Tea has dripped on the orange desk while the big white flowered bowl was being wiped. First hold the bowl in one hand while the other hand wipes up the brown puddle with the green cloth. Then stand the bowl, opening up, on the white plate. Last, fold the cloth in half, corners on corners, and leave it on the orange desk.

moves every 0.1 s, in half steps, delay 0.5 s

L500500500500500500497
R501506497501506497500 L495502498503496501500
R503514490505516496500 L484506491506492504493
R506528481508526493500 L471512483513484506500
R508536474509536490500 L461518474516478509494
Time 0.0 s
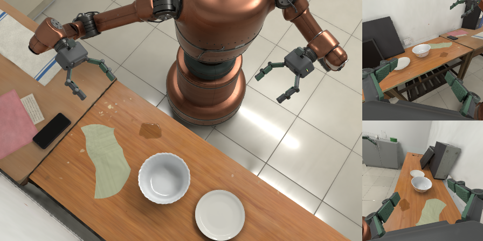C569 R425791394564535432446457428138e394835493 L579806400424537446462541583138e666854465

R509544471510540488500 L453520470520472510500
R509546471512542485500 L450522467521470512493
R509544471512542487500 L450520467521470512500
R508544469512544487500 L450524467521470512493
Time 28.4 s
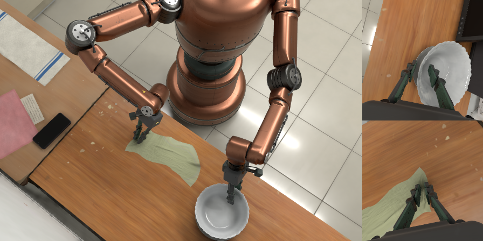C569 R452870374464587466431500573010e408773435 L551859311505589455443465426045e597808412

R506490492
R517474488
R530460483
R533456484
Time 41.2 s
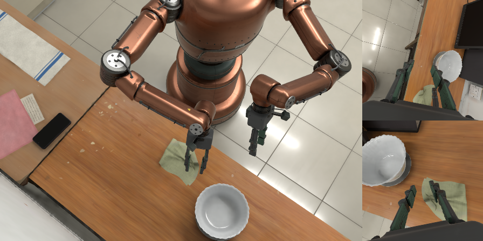C569 R509849337490585447402500518054e438773407 L569823351505589455443466425056e638795418

R488484496
hold
R500498500498500501500
hold
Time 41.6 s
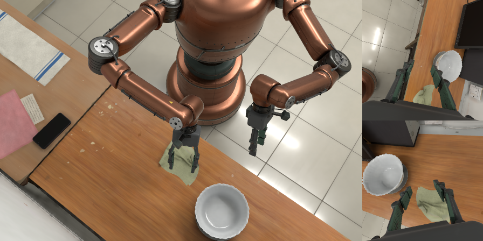C569 R498834335491585447402500518071e430767414 L569823351505589455443465425056e638795418

hold
hold
hold
hold
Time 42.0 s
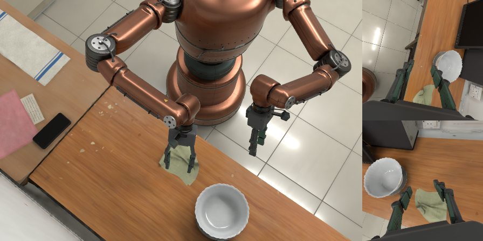C569 R496832334491585447402500518071e429766415 L569823351505589455443466425056e638795418

hold
hold
hold
hold
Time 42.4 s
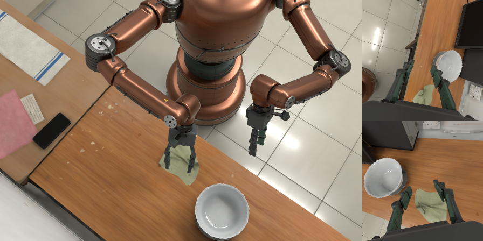C569 R496832334490584447402500518071e429766415 L569823351505589455443466425056e638795418

hold
hold
hold
hold
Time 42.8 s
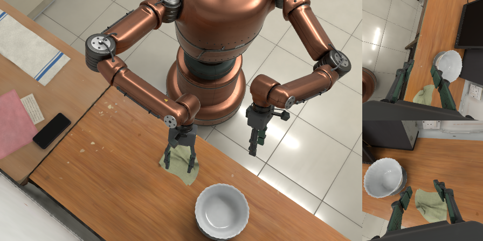C569 R496832334490584447402500518071e429766415 L569823351505589455443466425056e638795418

hold
hold
hold
hold
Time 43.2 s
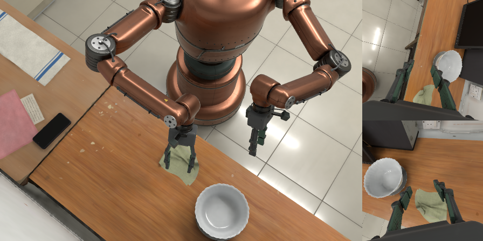C569 R496832334490584447402500518071e429766415 L569823351505589455443466425056e638795418

hold
hold
hold
hold
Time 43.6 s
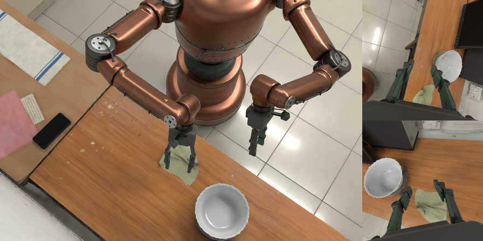C569 R496832334490584447402500518071e429766415 L569823351505589455443466425056e638795418

done
